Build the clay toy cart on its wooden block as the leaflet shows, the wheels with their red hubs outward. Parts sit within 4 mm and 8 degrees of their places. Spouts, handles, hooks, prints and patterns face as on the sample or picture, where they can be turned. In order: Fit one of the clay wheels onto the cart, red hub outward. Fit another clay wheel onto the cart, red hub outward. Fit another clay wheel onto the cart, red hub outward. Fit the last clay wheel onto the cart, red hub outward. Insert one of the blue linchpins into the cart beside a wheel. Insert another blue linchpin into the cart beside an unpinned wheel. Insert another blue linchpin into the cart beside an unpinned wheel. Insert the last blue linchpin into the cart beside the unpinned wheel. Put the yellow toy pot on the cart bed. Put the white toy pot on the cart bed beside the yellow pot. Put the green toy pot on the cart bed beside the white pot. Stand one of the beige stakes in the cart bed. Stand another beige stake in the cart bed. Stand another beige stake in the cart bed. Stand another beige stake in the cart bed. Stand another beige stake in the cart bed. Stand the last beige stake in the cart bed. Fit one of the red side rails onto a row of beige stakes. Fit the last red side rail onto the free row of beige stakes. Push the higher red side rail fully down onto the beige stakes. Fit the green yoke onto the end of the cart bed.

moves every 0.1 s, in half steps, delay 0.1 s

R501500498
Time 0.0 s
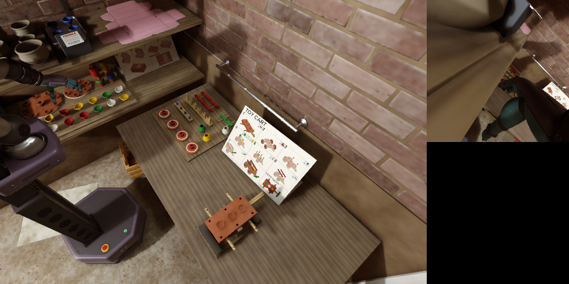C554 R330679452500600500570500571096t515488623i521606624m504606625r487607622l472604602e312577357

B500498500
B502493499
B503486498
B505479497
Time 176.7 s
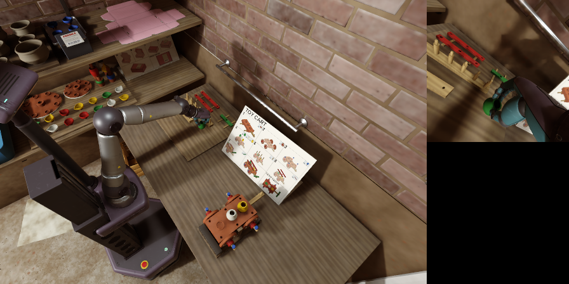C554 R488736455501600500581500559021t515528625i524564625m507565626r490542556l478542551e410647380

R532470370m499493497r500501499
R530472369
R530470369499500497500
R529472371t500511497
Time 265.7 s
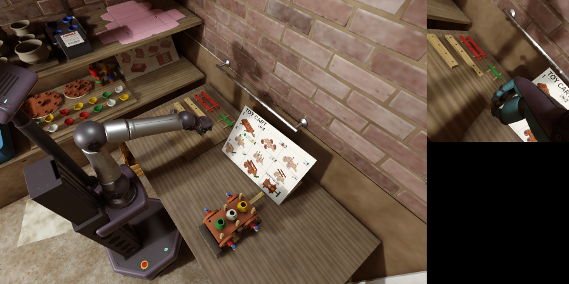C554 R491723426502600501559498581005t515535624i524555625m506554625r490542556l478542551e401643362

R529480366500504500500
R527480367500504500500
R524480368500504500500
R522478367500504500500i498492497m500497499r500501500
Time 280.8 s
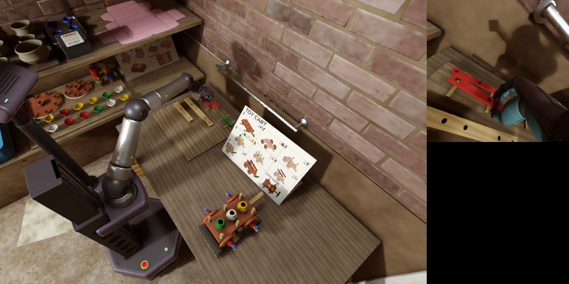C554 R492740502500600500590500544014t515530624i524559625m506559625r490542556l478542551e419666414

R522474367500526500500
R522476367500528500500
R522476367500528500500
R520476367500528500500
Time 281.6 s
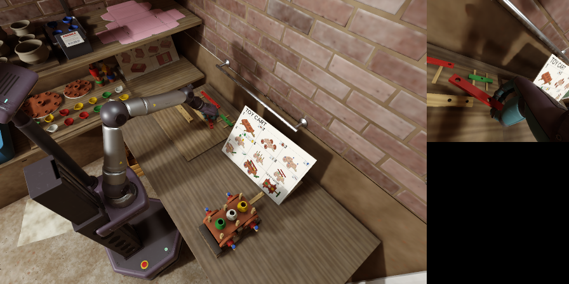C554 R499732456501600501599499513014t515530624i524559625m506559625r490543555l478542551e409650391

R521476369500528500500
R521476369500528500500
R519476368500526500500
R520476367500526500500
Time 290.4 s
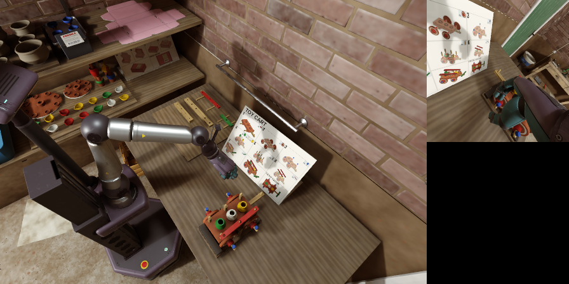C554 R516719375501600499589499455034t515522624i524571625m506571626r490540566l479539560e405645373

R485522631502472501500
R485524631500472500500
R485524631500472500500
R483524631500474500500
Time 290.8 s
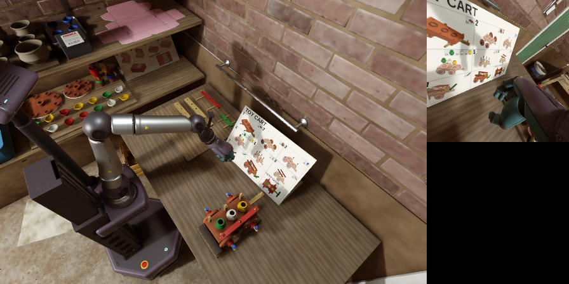C554 R514723398501600499596499471034t515522624i524571625m506571626r490540566l479539560e406646377

R483522631502474501500
R483522631502472501500
R486522630502472501500
R485524631500472500500
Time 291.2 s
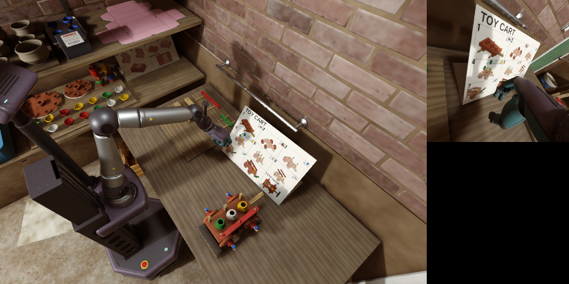C554 R511727422500600499599500487034t515522624i524571625m506571626r490540566l479539560e409648384

R485524631500472500500
R483522631503472499500
R484522629503472499500
R483522631502474501500
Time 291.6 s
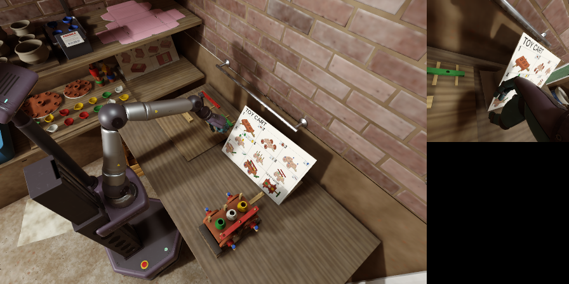C554 R509732445500600499600500504034t515522624i524571625m506571626r490540566l479539560e412652393

R486524630500474500500
R486524630500474500500
R486522630502472501500
R483522631502472501500
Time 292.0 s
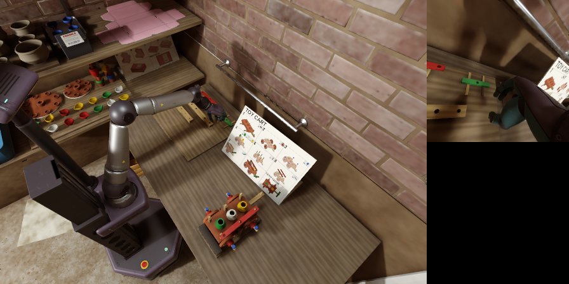C554 R506736472500600499597500522034t515522624i524571625m506571626r490540566l479539560e417658403

R486522630503472499500
R484524629503472499500
R484522629503472499500
R484522629502472501500
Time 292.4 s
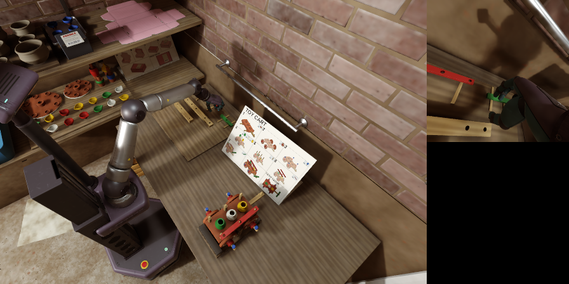C554 R504740492500600499593500537034t515522624i524571625m506571626r490540566l479539560e423668413

R486522630502472501500
R485524627502474501500
R487530612503474499500
R489536594503476499500
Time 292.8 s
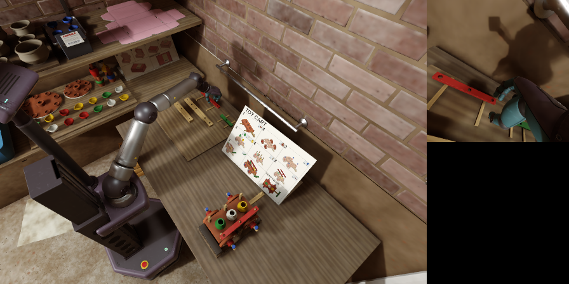C554 R501745515500600499586500551034t515522624i524571625m506571626r490540566l479539560e430684425

R494542557503482499500
R498542525502490501500
R500530504
R499514497500498500500
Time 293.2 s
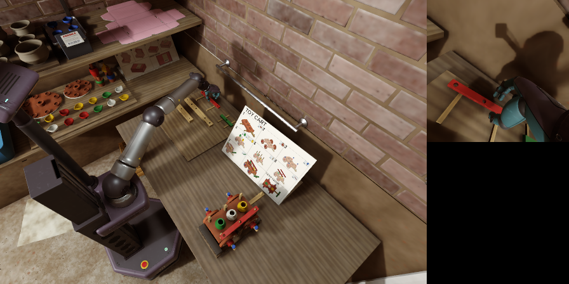C554 R501752523500600500581500558034t515522624i524571625m506571626r490540566l479539560e433694429

R499502497
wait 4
R500498496
R501498494
hold
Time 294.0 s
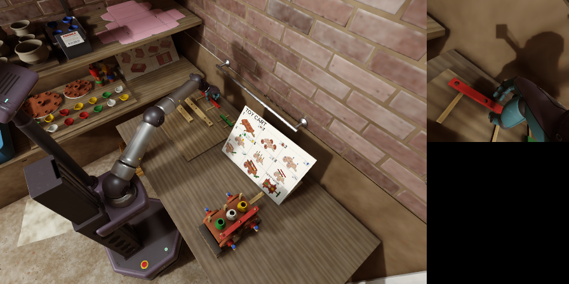C554 R501753523500600499581500559034t515522624i524571625m506571626r490540566l479539560e433694429

hold
hold
R503506499502498501500
R504516502502494501500
R504524502
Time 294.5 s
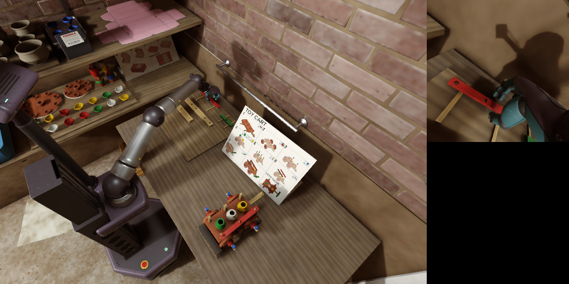C554 R501753523500600500581500559034t515522624i524571625m506571626r490540566l479539560e433694429

R500526500
R499518497
hold
hold
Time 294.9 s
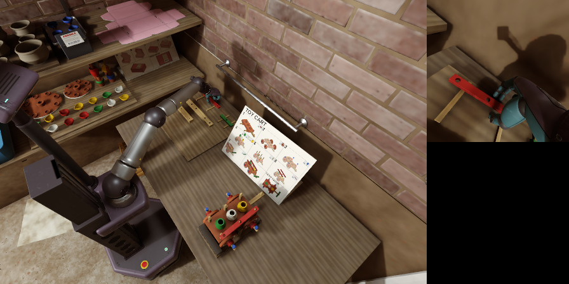C554 R501758523500600500579500561034t515522624i524571625m506571626r490540566l479539560e434695429

hold
Rt500505500i500496500m500495500
hold
Ri500496500m500494500
Rt500504500i500496500m500494500
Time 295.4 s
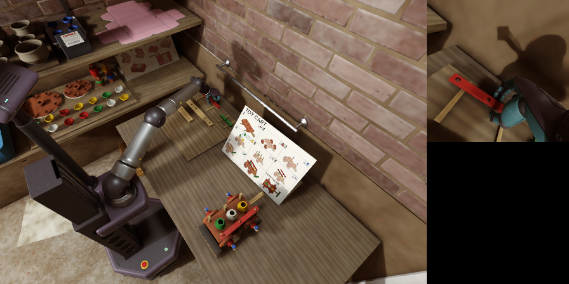C554 R501758523500600500579500561025t515527624i524567625m506566626r490540566l479539560e434695429

Rt500504500i500496500m500494500
Rt500504500i500496500m500494500
Rt500504500i500496500m500494500
Rt500499500i500496500m500499499
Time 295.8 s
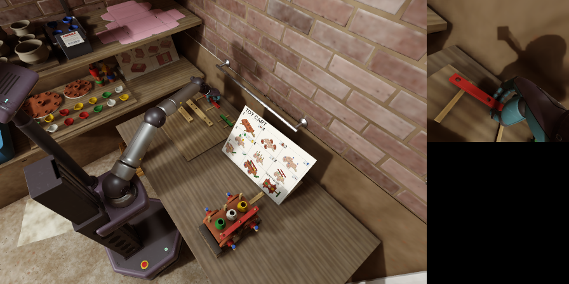C554 R501758523500600500579500561017t515530625i524562625m506560626r490540566l479539560e434695429

Ri500496500m500500499
Ri500495500
Rt500502500i500499500
Rt500507498m500497499r500500499
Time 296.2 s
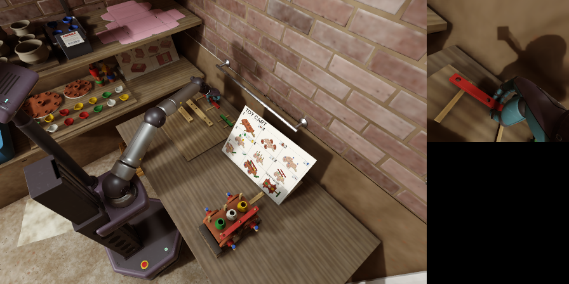C554 R501758523500600500579500561017t515528625i524559626m506560625r490540566l479539560e434695429

Rt501512497i499498498m500496498r500500497l500500498
Rt501513497i499495498m500494498l501500497
Rt501511497r500500497
Rr500500497l501501497
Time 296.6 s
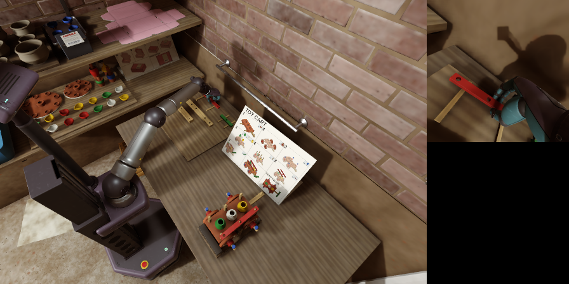C554 R501758523500600500579500561014t515531624i524560625m507560625r490540563l479539557e434695429

Rr500500497
Rr500500497l500500498
Rr500500497l500500498
hold
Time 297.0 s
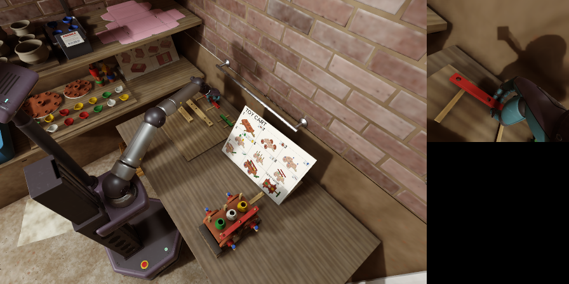C554 R501758523500600500579500561014t515531624i524560625m507560625r490540559l479540554e434695429

R499486497r500501497l500501498
R499468497
R499446487501504498500
R501436468501512498500r499501499l500501499
R503438435501522498500
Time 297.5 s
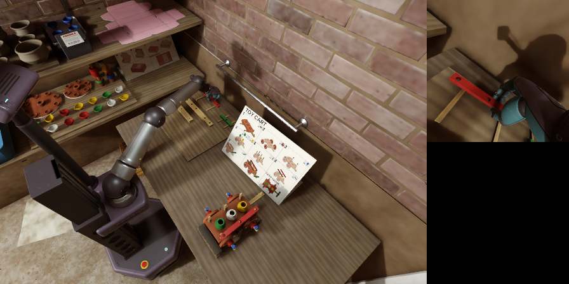C554 R501752522500600500580500560014t515531624i524560625m507560625r490541557l479540552e433691428

R504450403500526500500
R506462380500528500500m499494497r500502499l500501499
R506470369500530500500
R507472367500530500500
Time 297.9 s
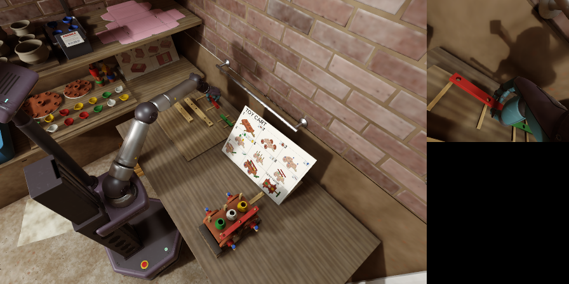C554 R502744506501600501588499547014t515531624i524560625m506559625r490542556l478542551e426674418

R507470367500530500500
R507470367500530500500
R506470369500528500500
R506472369500528500500
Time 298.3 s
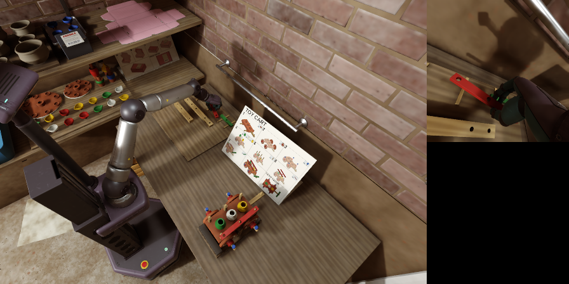C554 R503739483501600501596499530014t515531624i524560625m506559625r490543556l478542551e418661407

R506470369500528500500
R506470369500530500500
R507470367500530500500
R507472367500530500500
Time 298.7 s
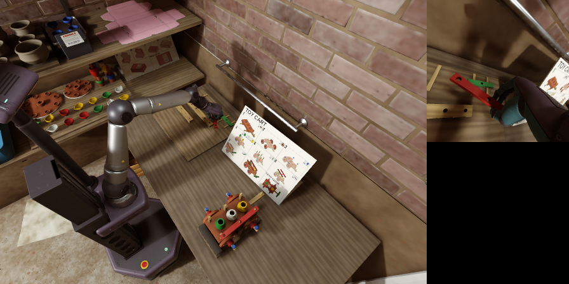C554 R504734460501600502599498513014t515531624i524560625m506559625r490543556l478542551e412653397

R507472367500530500500
R506472369500530500500
R506470369500528500500
R506470369500528500500
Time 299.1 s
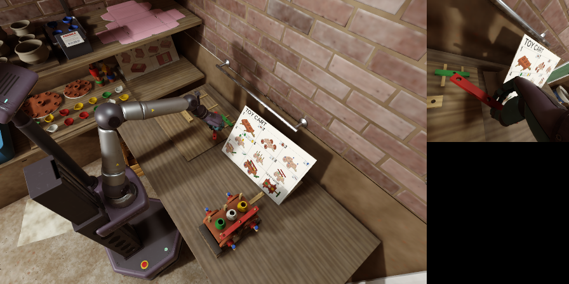C554 R506729437502600502600498494014t515531624i524560625m506559625r490543556l478542551e407648387

R507470367500528500500
R507472367500530500500
R506472369500530500500
R506472369500530500500
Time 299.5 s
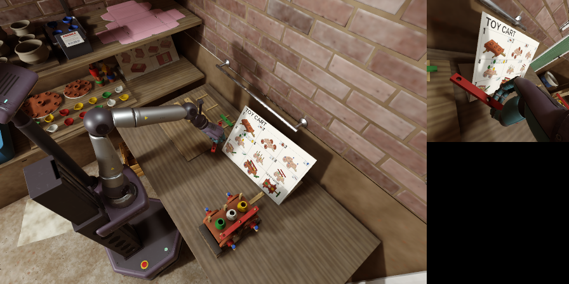C554 R507724414502600502597498477014t515531624i524560625m506559625r490543556l478542551e402645377

R506472369500530500500
R506470369500530500500
R504472368500528500500
R506472369500528500500
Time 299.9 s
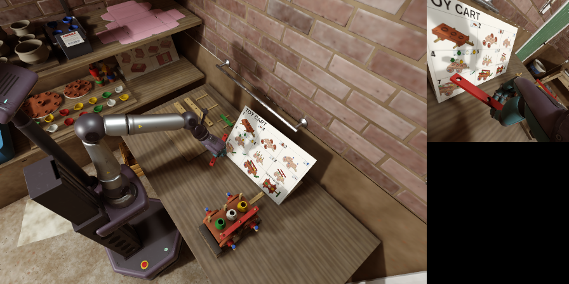C554 R508720392503600502591498460014t515531624i524560625m506559625r490543556l478542551e399644370

R506472369500528500500
R506470369500530500500
R505470371500530500500
R506470369500530500500
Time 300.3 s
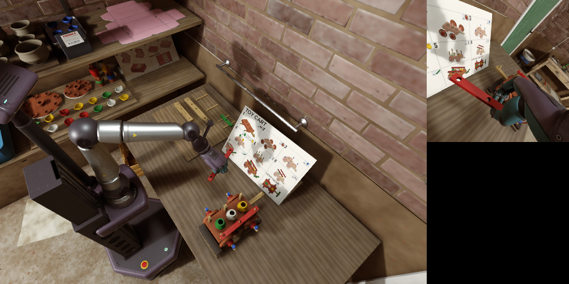C554 R509715368503600502583499444014t515531624i524560625m506559625r490543556l478542551e398643366

R506472369500528500500
R506472369500530500500
R506472369500530500500
R504484383500528500500
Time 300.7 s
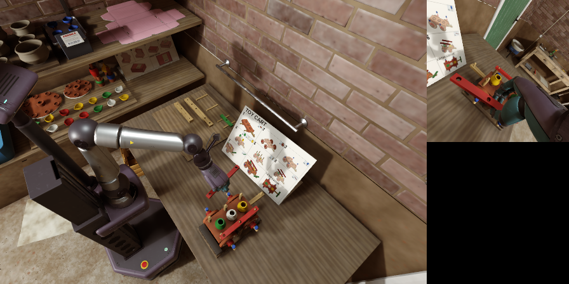C554 R510710346503600502572499430014t515531624i524560625m506559625r490543556l478542551e400644367

R504506403500526500500
R503526435498522499500
R502540466498514499500
R499536488
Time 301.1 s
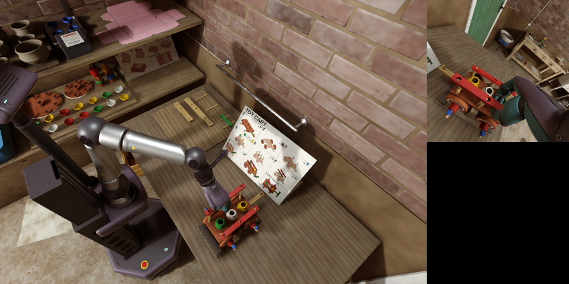C554 R511711330503600501560499420014t515531624i524560625m506559625r490543556l478542551e406644370

R499524497
R498508499
hold
hold
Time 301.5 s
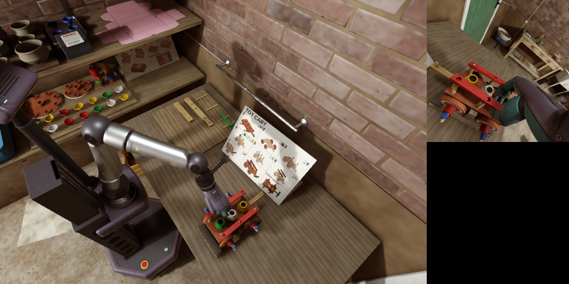C554 R511715329503600501559499419014t515531624i524560625m506559625r490543556l478542551e406645371

hold
hold
hold
R499500502
Rt500510498i499494498m500495498
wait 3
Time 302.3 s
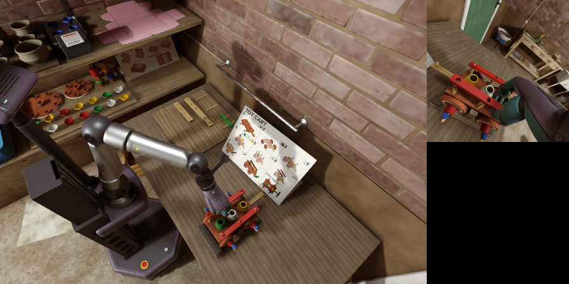C554 R511715329503600501559499419014t515530625i524559625m506559625r490543556l478542551e406645371

R499502497501500503500
R501504498500500504500
R501504498500500504500
hold
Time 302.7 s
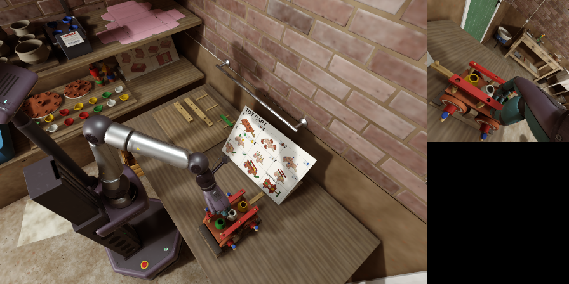C554 R511716329501600501559500419014t515530625i524559625m506559625r490543556l478542551e408645371

R498504499
R498506499
R498510499
R498510499
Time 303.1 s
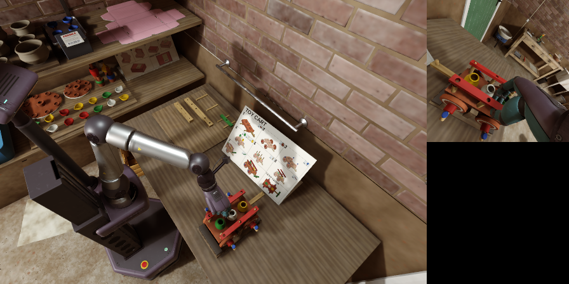C554 R511717329501600501559500419014t515530625i524559625m506559625r490543556l478542551e408645372

R498508499
hold
hold
hold
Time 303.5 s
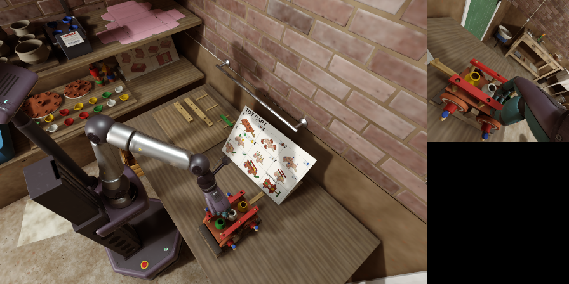C554 R511718329501600501559500419014t515530625i524559625m506559625r490543556l478542551e409645372

R499506497
R499512497
R498512499
hold
hold
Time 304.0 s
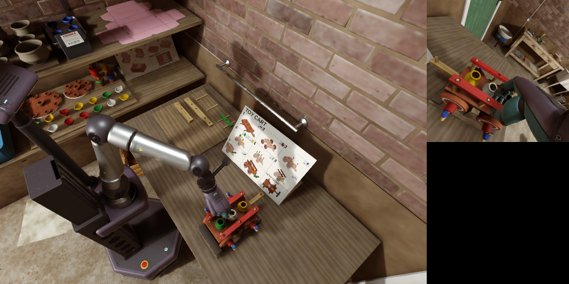C554 R511720329501600501559500419014t515530625i524559625m506559625r490543556l478542551e409645372

hold
Rt501508498i499496499m500496499
Rt500503500i500499500m500499500
Rt500499500i500501500m500501500
Rt500497500i500503500m500503500
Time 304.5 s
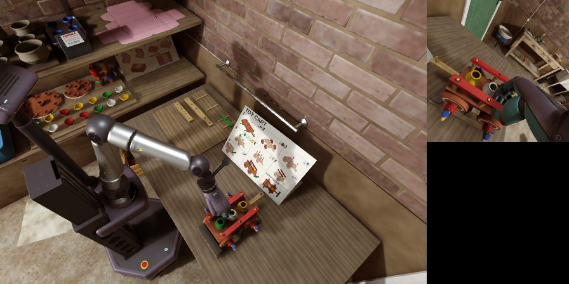C554 R511720329501600501559500419016t515529625i524560625m506560625r490543556l478542551e409645372

Rt500495500i500505500m500505500
Rt500494499i500507500m500508500r500498504l501498502
Rt500497500i500506500m500506500r500499504l500499503
Rr500498507l501498506
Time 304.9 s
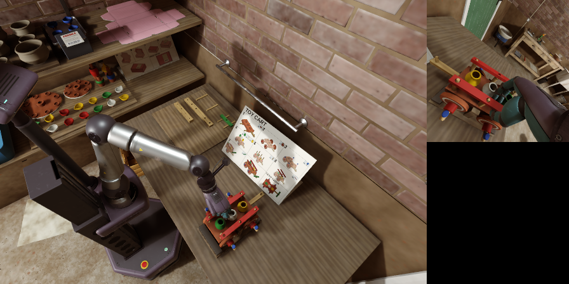C554 R511720329501600501559500419028t515524624i524567625m506567625r490541559l478541553e409645372

R499496497t500501500l500499503
R499478497r500500504
R499458497r500500502l501499503
R503436493503500503500r500500502l501499503
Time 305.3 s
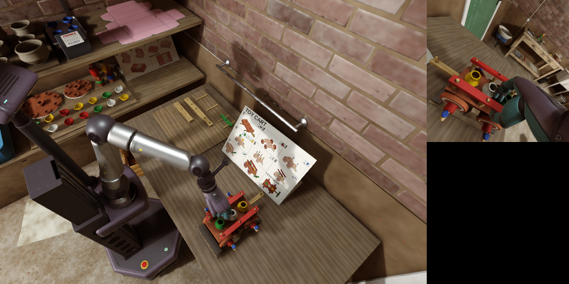C554 R511717329501600501559500419028t515525624i524568625m506568625r490541564l478539556e408645372

R512430483505498509500
R538448454507498514500r500500502
R561478427509498519500l500500501
R572506412511496520500
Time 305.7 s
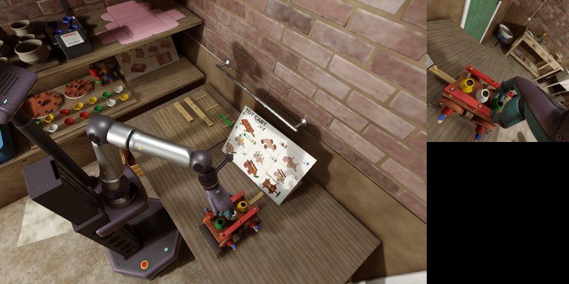C554 R515708325495600504560506420028t515525624i524568625m506568625r490541566l479539559e418648372

R566520416512496518500
R541534442510496513500
R517542472506498507500
R500544496503500503500
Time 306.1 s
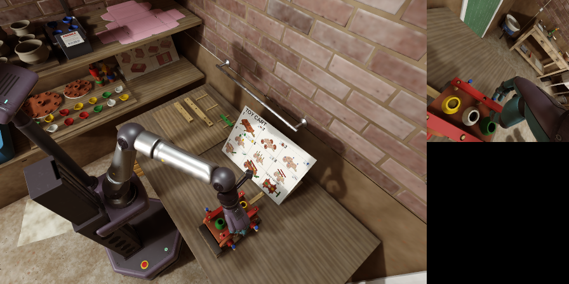C554 R525713312484598510560518422028t515525624i524568625m506568625r490541566l479539560e436655368

R492538503
R494526504
hold
hold
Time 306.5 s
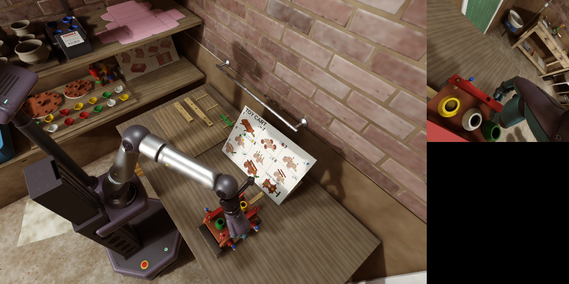C554 R524718312483598510560519422028t515525624i524568625m506568625r490541566l479539560e436655369

hold
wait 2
Rt500505500i500496500m500495500
hold
Rt500505500i500496500m500495500
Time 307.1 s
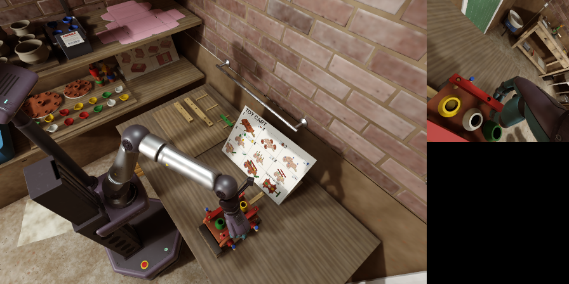C554 R524718312483598510560518422022t515528624i524565625m506565625r490541566l479539560e436655369

Rt500505500i500495500m500495500
Rt500504500m500495500
Rt500505500i500495500m500495500
Rt500501500i500499500m500499500
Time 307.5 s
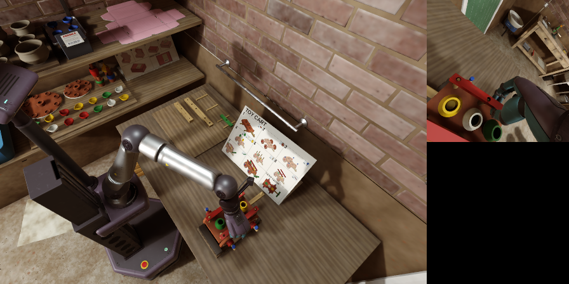C554 R524718312483598510560518422015t515531625i524561626m507561626r490541566l479539560e436655369

Rt501506498i499498499m500498498r500500499
Rt501511497i499497499m500496498r500500497l500501498
Rt501514496i499495498m499494497l501500497
Rt501512496r500500497
